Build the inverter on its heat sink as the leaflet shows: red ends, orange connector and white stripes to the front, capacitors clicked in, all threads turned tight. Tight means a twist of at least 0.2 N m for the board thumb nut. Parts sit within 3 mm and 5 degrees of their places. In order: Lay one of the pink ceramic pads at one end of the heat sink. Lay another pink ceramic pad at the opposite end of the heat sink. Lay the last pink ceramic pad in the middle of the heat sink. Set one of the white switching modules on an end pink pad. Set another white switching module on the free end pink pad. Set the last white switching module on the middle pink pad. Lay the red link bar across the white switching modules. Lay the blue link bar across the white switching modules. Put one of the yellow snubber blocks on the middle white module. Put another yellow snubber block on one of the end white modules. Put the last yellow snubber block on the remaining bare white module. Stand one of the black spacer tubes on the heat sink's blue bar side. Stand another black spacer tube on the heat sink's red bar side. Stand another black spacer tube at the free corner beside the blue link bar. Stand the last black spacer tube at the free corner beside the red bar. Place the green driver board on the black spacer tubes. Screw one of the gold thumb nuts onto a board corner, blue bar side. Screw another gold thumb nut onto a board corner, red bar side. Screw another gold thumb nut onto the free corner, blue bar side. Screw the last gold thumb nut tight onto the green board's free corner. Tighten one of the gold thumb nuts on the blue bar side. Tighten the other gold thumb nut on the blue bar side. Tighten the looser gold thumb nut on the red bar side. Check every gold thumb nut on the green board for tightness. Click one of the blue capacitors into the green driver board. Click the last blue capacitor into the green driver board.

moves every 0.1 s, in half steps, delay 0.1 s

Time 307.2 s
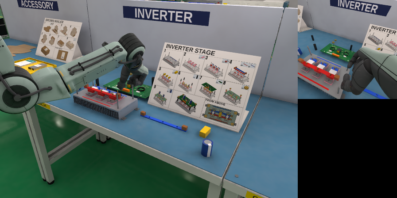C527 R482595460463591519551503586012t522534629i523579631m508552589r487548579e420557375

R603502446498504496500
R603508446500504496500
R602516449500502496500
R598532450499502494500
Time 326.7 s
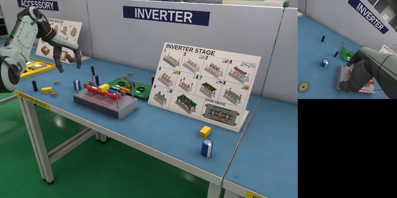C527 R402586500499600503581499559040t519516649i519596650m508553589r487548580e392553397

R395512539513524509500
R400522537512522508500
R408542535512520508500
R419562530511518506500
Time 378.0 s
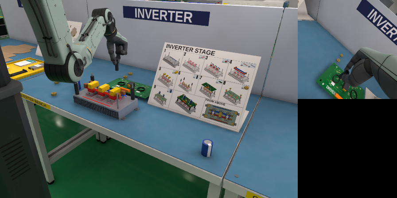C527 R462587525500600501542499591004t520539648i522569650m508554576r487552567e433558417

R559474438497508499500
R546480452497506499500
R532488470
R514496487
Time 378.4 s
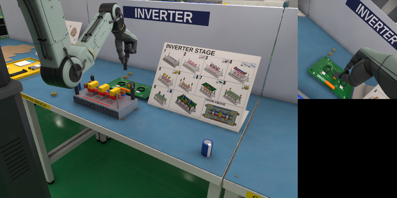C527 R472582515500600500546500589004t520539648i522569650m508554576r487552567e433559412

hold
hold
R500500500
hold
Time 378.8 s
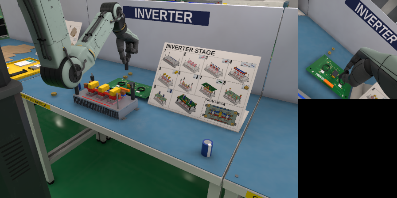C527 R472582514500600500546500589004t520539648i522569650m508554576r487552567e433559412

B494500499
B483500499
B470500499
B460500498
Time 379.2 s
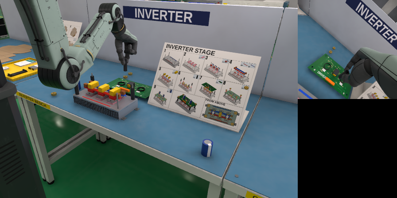C527 R469583509500600499546501589004t520539648i522569650m508554576r487552567e430559406

B452500497
B448500497
B447500498
B450500498
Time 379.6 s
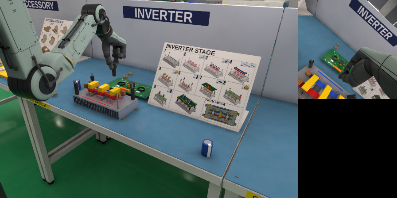C527 R457582489500600500546500589004t520539648i522569650m508554576r487552567e418559387

B456500499
B465500499
B477500499
B490500500
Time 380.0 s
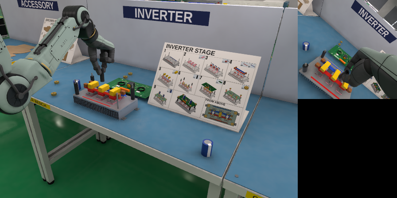C527 R448581475501600500547499588004t520539648i522569650m508554576r487552567e409559374

hold
hold
hold
Rt502511497i501489496
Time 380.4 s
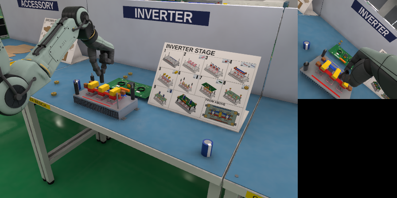C527 R449582476500600500547500588004t520539648i522569650m508554576r487552567e409559374

hold
hold
hold
R515500484500502500500
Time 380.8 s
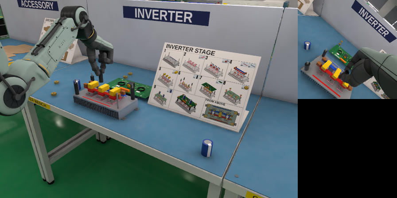C527 R449582476500600500547500589004t521538648i522569650m508554576r487552567e409559374

R531498463500504500500
R547498445500506500500
R558498435500508500500
R556500436500508500500
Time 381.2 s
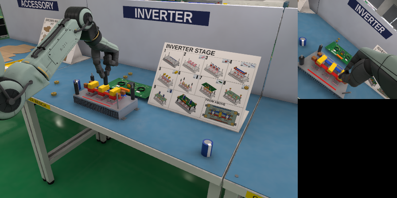C527 R458582465500600500550500586004t521538648i522569650m508554576r487552567e408560368

R551502443500508500500
R541506455
R530508469497504499500
R515506484
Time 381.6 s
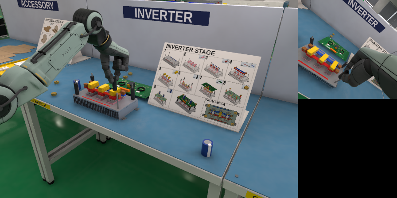C527 R467583454500600500554500584004t521538648i522569650m508554576r487552567e406560365

hold
R500502500
hold
hold
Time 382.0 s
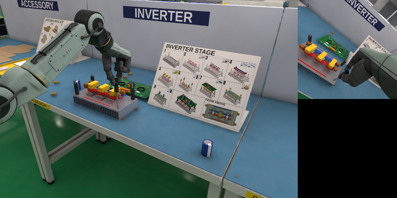C527 R468583454500600499554500584004t521538648i522569650m508554576r487552567e406560364

hold
R500498500502500499500
R500498500504500498500t500511497
R499500498504500498500
R497500497505500497500
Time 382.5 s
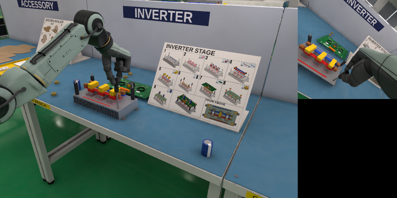C527 R468583454501600501554499584004t521538648i522569650m508554576r487552567e405560363

R497502499
R500506500
R500510500
R500510500
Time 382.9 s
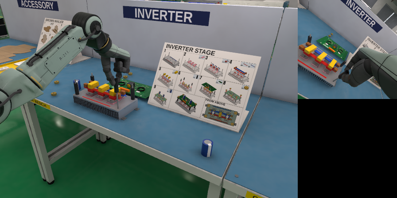C527 R468584454502600503554496584004t521538648i522569650m508554576r487552567e404560362

R500508500
hold
hold
hold
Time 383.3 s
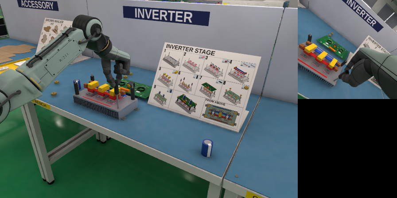C527 R468585454502600503554496584004t521538648i522569650m508554576r487552567e404560361

R500524500
R500550500
R500564500
R500564500
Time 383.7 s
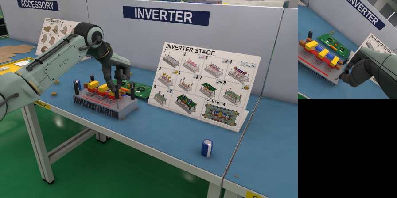C527 R468594454502600503554497584004t521538648i522569650m508554576r487552567e402560359

R500552500
R500534500
R500516500
hold
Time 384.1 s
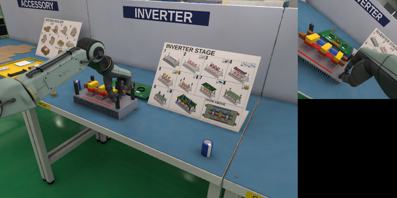C527 R468603454502600503554497584004t520538648i522569650m508554576r487552567e401560358

hold
Rt500508498i502492497
Rt500503499i501497499
Rt500499500i500501500
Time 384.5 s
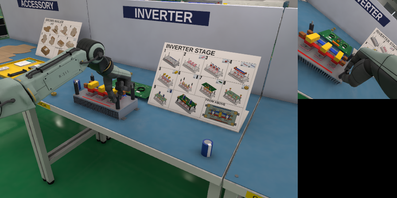C527 R468603454502600503554496584005t520538648i522570650m508554576r487552567e401560358

hold
Rt500499500
R500496500t500499500i499501500
R500484500t500497500i499503500
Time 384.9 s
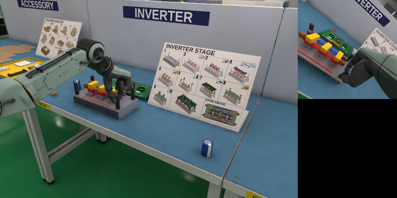C527 R468602454502600503554496584007t520536649i521571650m508554576r487552567e401560358

R500470500t500494500i499509500m500499503r500498503
R500466500m500499504r500497507
R500470500t499498500m500499509r500497508
R500484500t500501500m500500506r500499507
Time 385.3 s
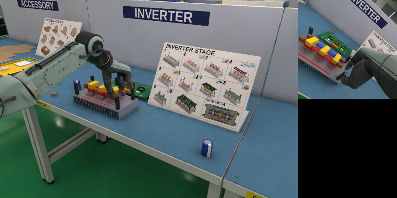C527 R468596454502600503554496584016t520531649i520580650m508553581r487549574e402560359

Rt500502500m500501505r500500505
R500500500t500501500m500500503
Rm499500503r500500502
Rm499499504
Rt499495501i500506501m499500507
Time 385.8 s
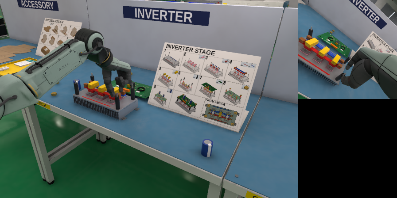C527 R468595454502600503554496584015t520532649i520580650m508553587r487549579e402560359

Rt499482503i500521502m499505526
Rt499467501i503533501m499531550
Rt500463498i506534498m499560552
Rt501473496i505522496m500563530
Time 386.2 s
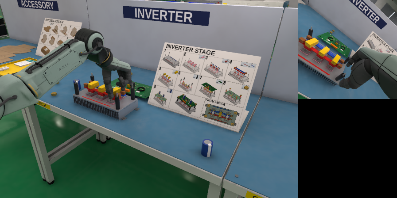C527 R468595454502600503554496584063t519507651i522609652m506570632r487549579e402560359

Ri507511497m502541507
Ri505504499m502518500
hold
R498500501500498500500t500506501i501495501m500497500
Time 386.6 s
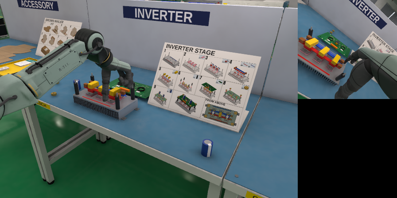C527 R468595454502600503554496584115t520487647i530626649m508625650r487549579e402560359

R488498512500486500500t500510501i500491501m500492500
R473496528499472498500t500512501i500490501m500489500
R459496545498456496500t500511500i500491500m500489500
R448496559497444495500t500510500i500490500m500489500
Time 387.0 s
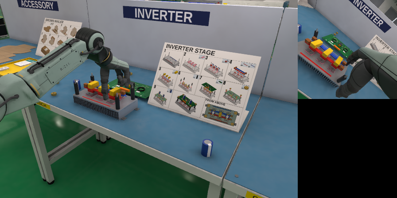C527 R464595458503600503541496591097t520499649i530615650m508615650r487549579e404560362

R441492567497436495500t500510500i500490500m500490500
R437492569497432495500t500510500i500490500m500490500
R435492570499430494500t500511500i500490500m500490500
R435492570500430496500t500501500i500501500m500499500
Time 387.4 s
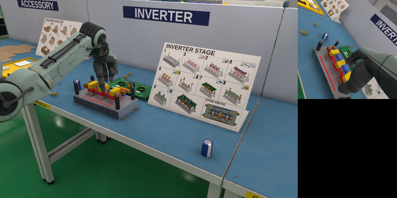C527 R451593473507600502493498600071t520512649i530601650m508602650r487549579e411559373

R435492568500430496500t500505500i500499500m500498500r500500499
R437492569502430495500t500501500i500497500m500497500r500500501
R437492569505432496500t500504500i500496500m500495500r500500501
R437492569505432497500i500496500m500496500
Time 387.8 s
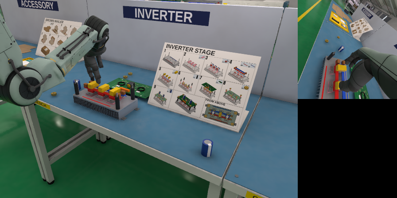C527 R437592488510599507443500582062t520516649i530598650m508597650r487549580e417555389

R441494563504434498500t500502500i500499500m500499500r500500499
R446494558504440498500t500507499i500497499m500497499r500500497
R458494546504454498500t499500500i500498500m500499500r500499500
R469494534504466498500r500500501
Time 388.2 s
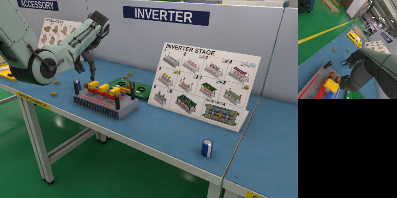C527 R424591502507599514412500547054t520521648i530595650m508594649r487549578e420549406

R482496517502480499500
Rt500499500
R500500500
hold
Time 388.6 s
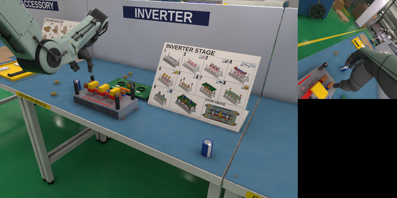C527 R421590505506599515406500535057t519518649i530594650m508594650r487549580e420547410

hold
B507500494
B519500484
R504502503501500502500 B532499472
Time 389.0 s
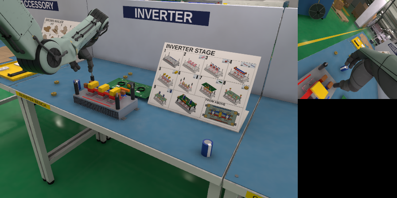C527 R423590506507599516407500537057t519518649i530594650m508594650r487549580e424547412

R510506506 B542499464
B549498460
B550498459
B545498462
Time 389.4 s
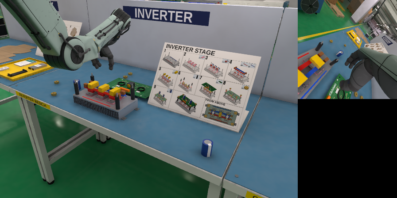C527 R454590518508599515412500547057t519518649i530594650m508594650r487549580e444547424

B536499470
B524499481
R495496496 B511500491
R493496498
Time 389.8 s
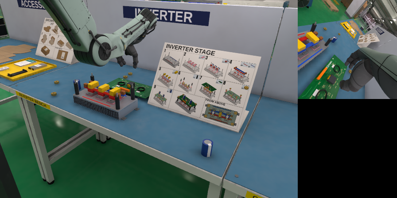C527 R476591524508599514416499554057t519518649i530594650m508594650r487549580e456547430

hold
hold
hold
hold
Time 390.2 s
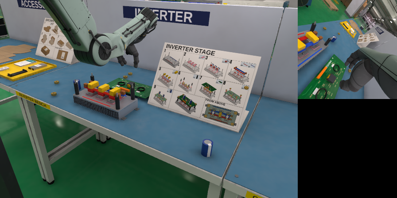C527 R475590523509599515416500554057t519518649i530594650m508594650r487549580e455547430

hold
hold
hold
hold
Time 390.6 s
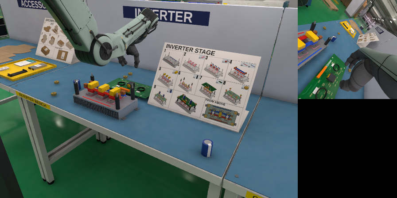C527 R475590523509599515416500554057t519518649i530594650m508594650r487549580e455547430

R501524502t500501500i500498500m500498500
R500550500t500505500i500495500m500495500
R499572498i500494500m500495500
R500582497502500499500t500505500i500494500m500495500
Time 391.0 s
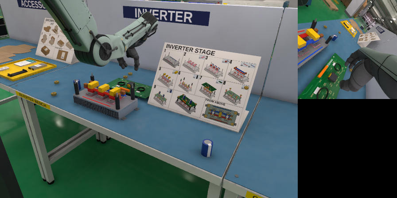C527 R475597524509599514416499554051t519521649i530591650m508591650r487549580e455547429

R500580497t500504500i500494500m500495500
R500570500t500504500i500494500m500495500
R500550500t500504500i500494500m500495500
R500534500t500504500i500494500m500495500
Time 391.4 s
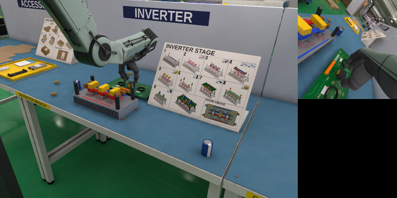C527 R475614523509599515416500554038t519526649i530583650m508584650r487549580e455547429

R500516500t500504500i500494500m500495500
Rt500504500i500494500m500495500
Rt500504500i500498500m500495500
Rt499500500i500500499m500495500
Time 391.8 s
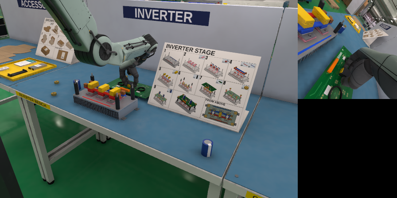C527 R475617523509598515416500554028t520530649i530577651m508578650r487549580e455547430

Rt500501500i500497499m500499500
Rt501511498i500492498m500496498r500500499
Rt502521494i499489497m500492496r500500496
Rt503528492i498486496m500489495
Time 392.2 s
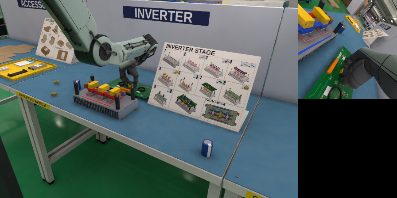C527 R475617523509598515416500554025t520531649i531575650m508576650r487549578e455547430

Rr500500496
Ri498486496m499489495r500500497
Rr500500497
Rr500501497
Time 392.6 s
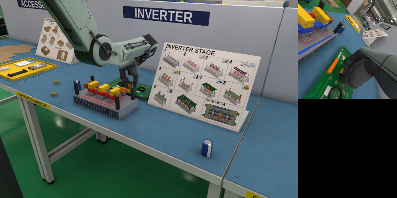C527 R475617523509598515416499554024t520532649i531575650m508575649r487549573e455547430

hold
Rr500501497
R499496498
R499474498r500501497
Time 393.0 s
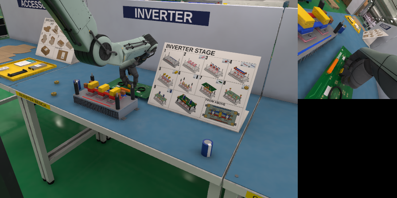C527 R475617523509598515416499554024t520532649i531575650m508575649r487550570e455547429

R499448498
R494420492
R487404480
R478406464
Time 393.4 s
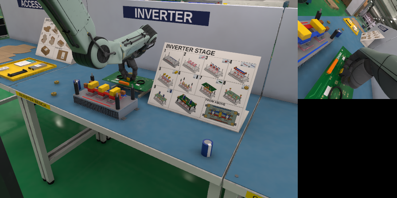C527 R474601521509598515416499554024t520532649i531575650m508575649r487551568e453549426

R465420446
R453442430
R445464416
R440484407
